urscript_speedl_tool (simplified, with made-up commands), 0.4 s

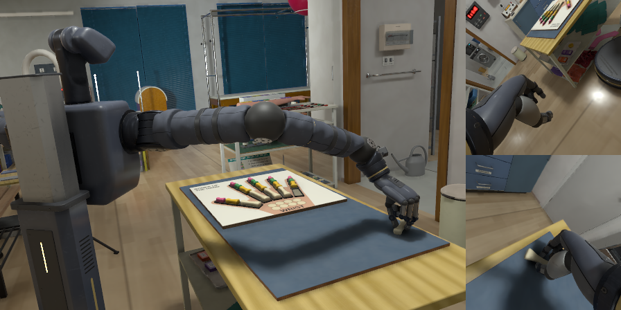R 413 434 914, 0 100 0, 74 0 -67, 5, tips 15 30 124, 16 58 126, 7 43 74, -10 40 65, -21 39 59. L -703 300 1628, 0 100 0, -100 0 4, 20, tips 15 -23 125, 15 -71 126, 7 -44 74, -10 -41 66, -21 -39 60. Base. Camera 463, -2 23 97, 100 8 0

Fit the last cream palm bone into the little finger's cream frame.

right: speedl(in_tool([0.008, -0.034, -0.087, 0.00, 0.00, -0.36]), a=5)
right: rq_move(255)
right: set_thumb([0.002, 0.009, -0.003])
right: set_index([0.001, -0.007, -0.003])
right: set_middle([0.000, 0.000, -0.006])
right: set_ring([0.000, 0.000, -0.006])
right: set_little([0.002, 0.001, -0.006])
left: speedl(in_tool([0.000, 0.000, 0.000, 0.00, 0.00, 0.00]), a=5)
left: rq_move(203)
left: set_thumb([0.000, 0.000, 0.000])
left: set_index([0.000, 0.000, 0.000])
left: set_middle([0.000, 0.000, 0.000])
left: set_ring([0.000, 0.000, 0.000])
left: set_little([0.000, 0.000, 0.000])
set_base([0.000, 0.000, 0.000])
